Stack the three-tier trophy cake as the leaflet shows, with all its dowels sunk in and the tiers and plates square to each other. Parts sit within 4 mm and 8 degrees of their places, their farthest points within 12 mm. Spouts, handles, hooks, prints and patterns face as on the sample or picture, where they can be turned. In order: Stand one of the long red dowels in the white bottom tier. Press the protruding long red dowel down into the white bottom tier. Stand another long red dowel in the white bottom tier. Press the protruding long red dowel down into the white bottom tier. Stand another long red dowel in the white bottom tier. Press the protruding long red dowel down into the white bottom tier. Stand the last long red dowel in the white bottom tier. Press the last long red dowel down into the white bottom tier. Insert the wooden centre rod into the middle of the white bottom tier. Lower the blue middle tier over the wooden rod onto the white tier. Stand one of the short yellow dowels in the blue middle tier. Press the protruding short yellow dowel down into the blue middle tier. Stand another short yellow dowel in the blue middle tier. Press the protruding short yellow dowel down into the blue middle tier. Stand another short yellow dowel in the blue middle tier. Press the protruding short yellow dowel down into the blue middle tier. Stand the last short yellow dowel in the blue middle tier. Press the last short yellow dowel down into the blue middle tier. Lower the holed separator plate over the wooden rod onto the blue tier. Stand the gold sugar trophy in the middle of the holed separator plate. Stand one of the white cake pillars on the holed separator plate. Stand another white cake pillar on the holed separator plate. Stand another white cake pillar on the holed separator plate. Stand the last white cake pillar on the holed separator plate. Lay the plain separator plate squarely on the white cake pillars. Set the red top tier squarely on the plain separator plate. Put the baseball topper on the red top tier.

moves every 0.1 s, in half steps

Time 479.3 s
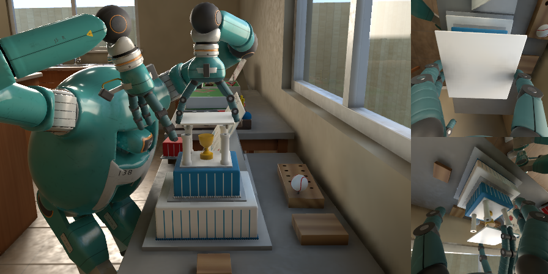C514 R472545449530593520446500584126t500428645i512571647m488571647e392517407 L499546476501600500600499498125t500571647i512429647m488429647e528502544

hold
hold
L498506502
L498512502498500498500
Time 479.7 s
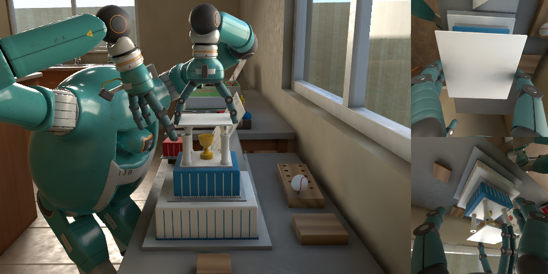C514 R472545450530593520446500584126t500428645i512571647m488571647e392517407 L498547476500600499600500498125t500571647i512429647m488429647e528503544

L500516502
L500516502500500500500
L500516500
L500516500
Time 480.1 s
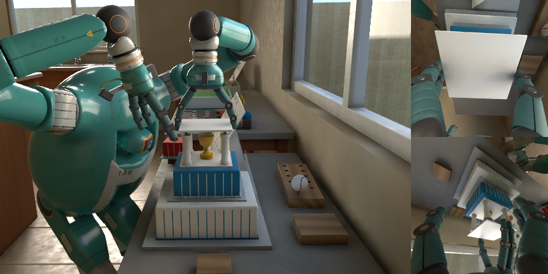C514 R472545449530593520446500584126t500428645i512571647m488571647e392517407 L498551476501600499600499497125t500571647i512429647m488429647e529504544

L500516500
L502514500
L500510500
hold
L500502500
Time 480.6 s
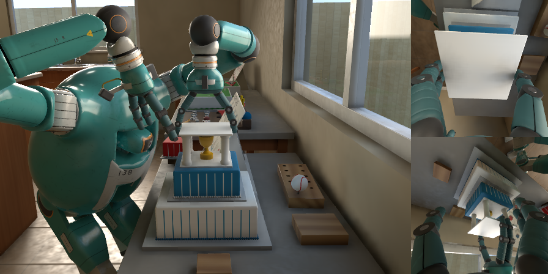C514 R472545450530593520446500584126t500428645i512571647m488571647e392517407 L498553476501600499600499497125t500572647i512429647m488429647e530505544

hold
Lt500494502i500505501m500504501
Lt500498501i500502501m500501501
L500500500t500501500i500499500m500499500
Lt500502500i500498500m500498500
L500496500t500503499i500497499m500497499
L500482500t500504498i500496498m500496498
L500468500t500507496i500493496m500493496
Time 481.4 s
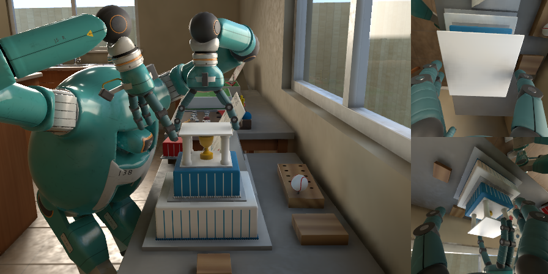C514 R472545450530593520446500584126t500428645i512571647m488571647e392517407 L498550476501600499600499497126t500576645i512425646m488425646e530505544

L498466500t500507496
L498472500i500495497m500495497
L500484500
hold
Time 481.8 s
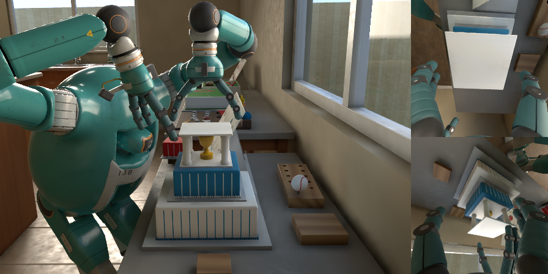C514 R472545450530593520446500584126t500428645i512571647m488571647e392517407 L498545476501600499600499498126t500582642i512419642m488419643e528502544

hold
hold
L500490500
L500478500
L500476500
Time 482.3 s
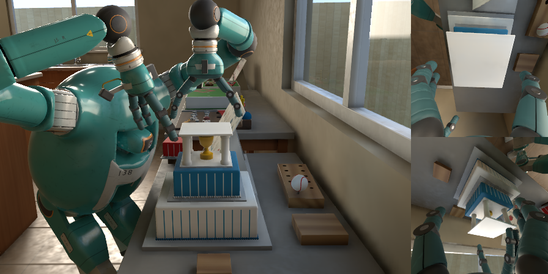C514 R472545450530593520446500584126t500428645i512571647m488571647e392517407 L498543476501600499600499498126t500582641i512419642m488419643e527501544

L500480500
L500488500
hold
hold
hold
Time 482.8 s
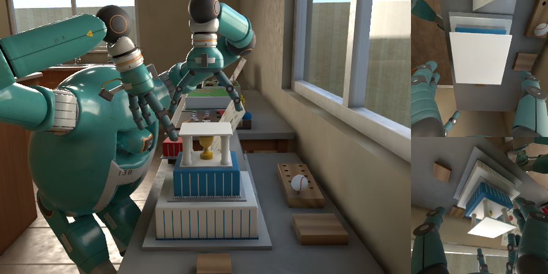C514 R472545450530593520446500584126t500428645i512571647m488571647e392517407 L498540476501600499600499498126t500582641i512419642m488419643e527500544

B500498503
B500494507
B499490512
B499486517
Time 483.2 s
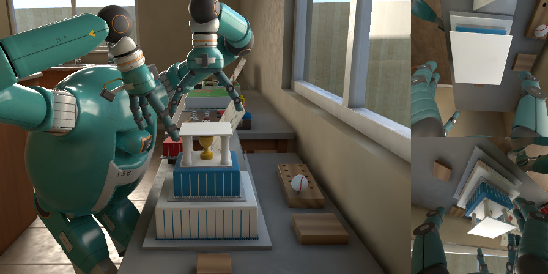C514 R473545449530593520444500583126t500428645i512571647m488571647e393517405 L498541476501600499600499500126t500582641i512419642m488419643e525500545

B499482522
B499479527
B499476531
B499473534
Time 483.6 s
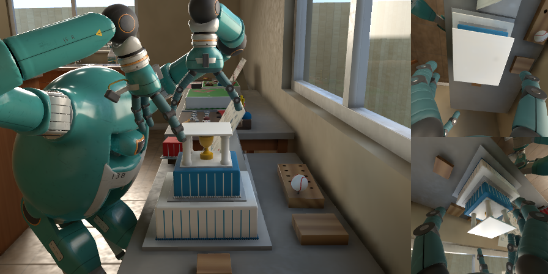C514 R476545446528593523437500578126t500428645i512571647m488571647e399517396 L498540476501600499600499509126t500582641i512419642m488419643e520500546

B499470537
B499468541
B499466543
B499464545
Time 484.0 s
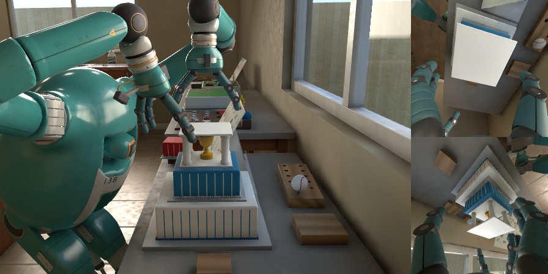C514 R479545443525593526428500569126t500428645i512571647m488571647e410517384 L498540475501600499598499521126t500582641i512419642m488419643e511500548

B499463547
B500462548
B500462548
B499462548
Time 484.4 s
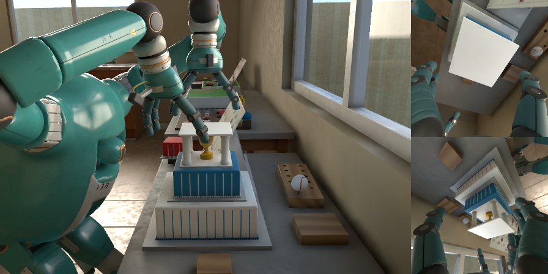C514 R485545439520593530418500558126t500428645i512571647m488571647e424517371 L499541474501600499594499535126t500582641i512419642m488419643e501500548

B499463547
B499464546
B499465544
B499467542
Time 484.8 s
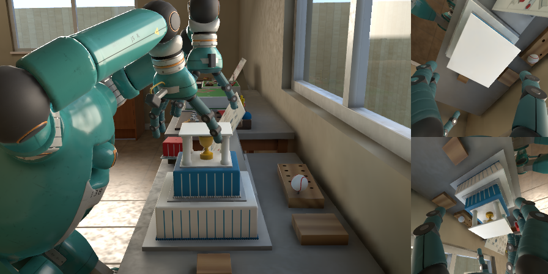C514 R490545437516593532411500546126t500428645i512571647m488571647e440517361 L499540473501600499588499548126t500582641i512419642m488419643e491500547

B499469539
B499471536
B499474533
B499478529
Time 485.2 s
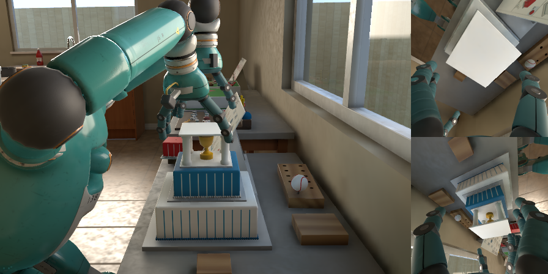C514 R494545436513593534407500536126t500428645i512571647m488571647e453517354 L499540472501600500582499557126t500582641i512419642m488419643e483500545

B499481524
B500484520
B500488515
B499492510
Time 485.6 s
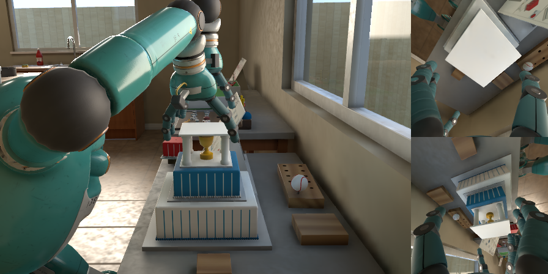C514 R497545435511593534405499531126t500428645i512571647m488571647e461517351 L500541472501600500579499562126t500582641i512419642m488419643e479500543

B499496505
hold
hold
hold
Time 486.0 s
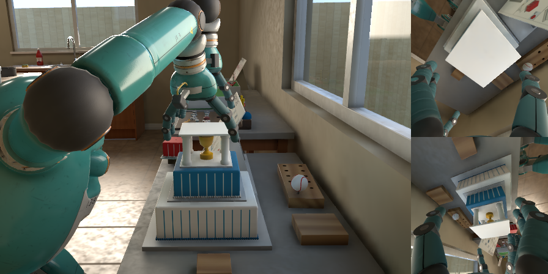C514 R497545435511593534405500530126t500428645i512571647m488571647e462517351 L499541472501600500578499562126t500582641i512419642m488419643e478500543

hold
L499500502t500497502m500501501
L497500514500502500500t500487504i500508504m500510504
L492500532500506500500t500486504i500511504m500513504
L486500559500510500500m500512503
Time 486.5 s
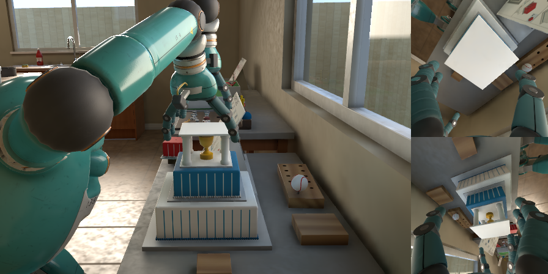C514 R497545435511593534405500530126t500428645i512571647m488571647e462517351 L499540475501600500580499560126t500572645i512424645m488426646e477500546

L481500581500514500500t500497501i500509502m500507501
L476500597500516500500
L473500602502516501500t500500499
L472500604502516501500t500503501i500505501m500504501
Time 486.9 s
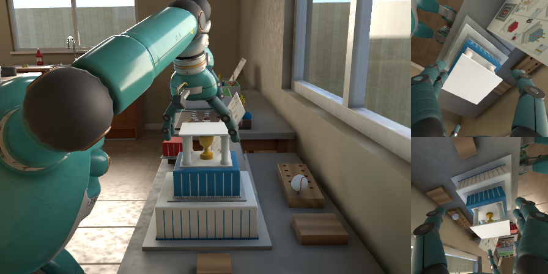C514 R497545435511593535405500530126t500428645i512571647m488571647e462517351 L494540495502600500586499551119t500569646i512433647m488433647e472503565

L475502603501518503500t500493504i500511502m500510502
L474504605501518503500t500499500i500499500m500501500
L473510602500518500500t500491501i500503501m500504501
L474520600500518500500t500486501i500507502m500508502e433524580
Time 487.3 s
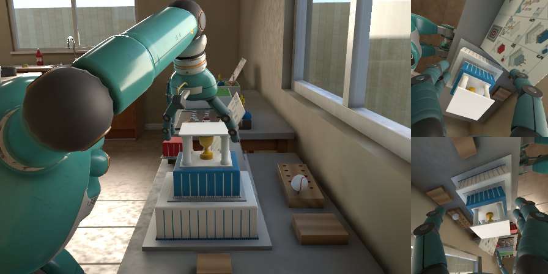C514 R497545435511593535405500530126t500428645i512571647m488571647e462517351 L488541518501600499592499539111t500566647i512437648m488438648e461508585

L475530598502518501500t500502498i500497499m500495499e427524574
L477540595502518501500
L477548590502518501500
L477552590502518501500
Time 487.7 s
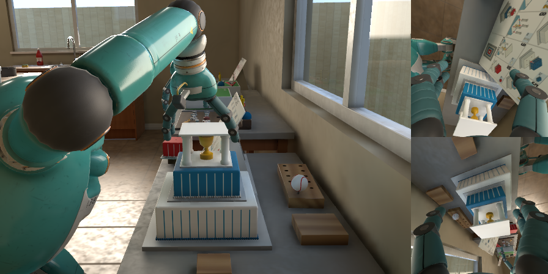C514 R497545435511593535405500530126t500428645i512571647m488571647e462517351 L483550539501600500597499526115t500566646i512435647m488434647e444515600

L478554589500516500500
L478554589500516500500
L476552589502518501500
L476552589502518501500
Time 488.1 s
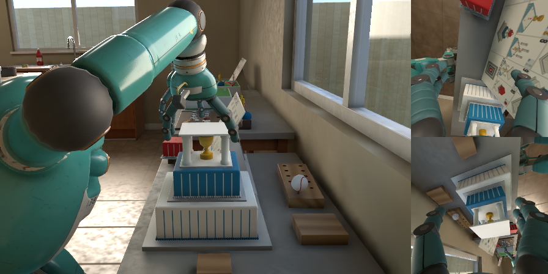C514 R497545435511593535405500530126t500428645i512571647m488571647e462517351 L478562559500600500599500513117t500568645i512434647m488433647e423519609

L478552589501518498500
L478552589501518498500
L478552589500518500500
L478552589500518500500e436500496
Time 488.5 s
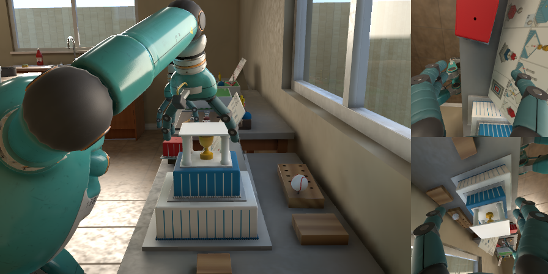C514 R497545435511593535405500530126t500428645i512571647m488571647e462517351 L474574579501600500600499499117t500568645i512434647m488433647e404518609

L478552586501518498500
L481546576501516498500
L483538564502512501500
L488526546502508501500
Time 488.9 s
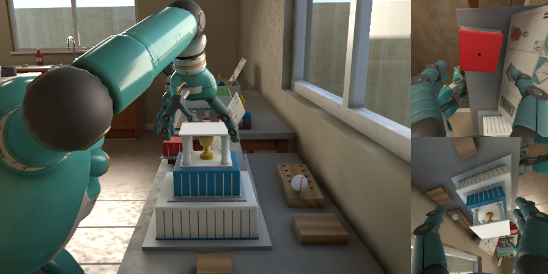C514 R497545435511593534405500530126t500428645i512571647m488571647e462517351 L470584596501600500599499488117t500568645i512434647m488433647e395517608

L492516530502506501500
L497508514
hold
hold
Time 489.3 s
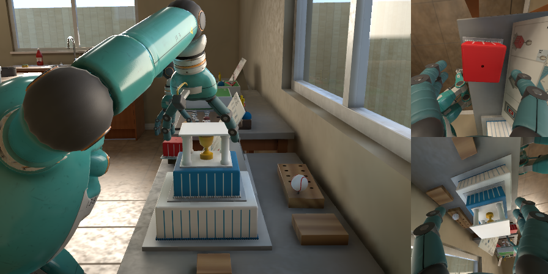C514 R497545435511593534405500530126t500428645i512571647m488571647e462517351 L468586600500600500599500485117t500568645i512434647m488433647e394517608

hold
L503510499t500494500i500504500m500505500
L505522498
L507530499i500504500
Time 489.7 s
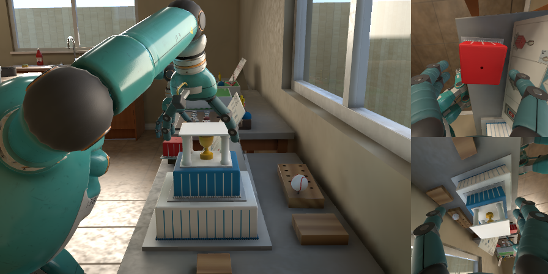C514 R497545435511593534405500530126t500428645i512571647m488571647e462517351 L469589600500600500599500485108t500563646i512437647m488438647e395517608

L506532501t500498500i500504500m500504500
L504534500t500499500i500504500m500504500
L501532498t500498500i500504500m500504500
L500526500t500497500i500504500m500505500
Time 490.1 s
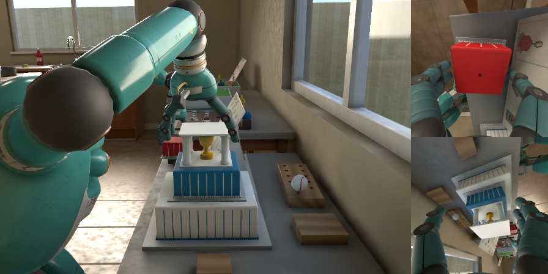C514 R497545435511593534405500530126t500428645i512571647m488571647e462517351 L470596600500600500599500485102t500560646i512442647m488442647e397518609

L499520502501500498500t500497500i500504500m500505500
L500510500t500497500i500504500m500505500
L500502500t500497500i500504500m500505500
Lt500497500i500504500m500505500
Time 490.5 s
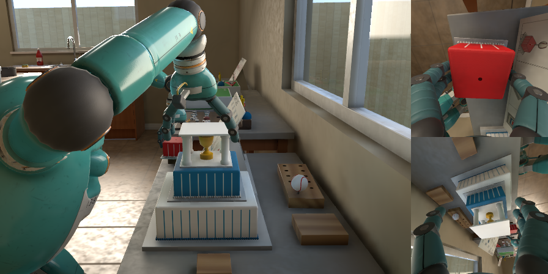C514 R497545435511593534405500530126t500428645i512571647m488571647e462517351 L470598600501600501599499485093t500557646i512446647m488448647e398518609

Lt500497500i500504500m500505500
Lt500496500i500505500m500505500
Lt500496500i500505500m500499500
Lt500501500i500505500m500499500
Lt500497500i500502500m500504500
Lt500490500i500507500m500509500
Lt500483500i500512500m500513500
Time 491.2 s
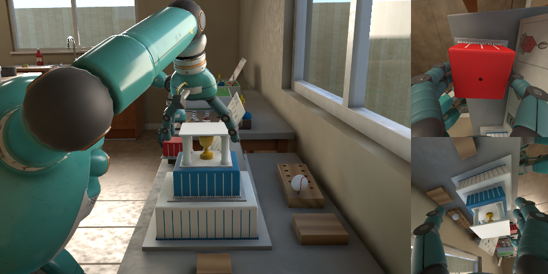C514 R497545435511593534405500530126t500428645i512571647m488571647e462517351 L470598600501600501599499485086t500553645i512450647m488450646e398518609

Lt500483500i500513500m500513500
Lt500482500i500515500m500515500
hold
L500498500
L500490500
L501476498
L502456496e491504500
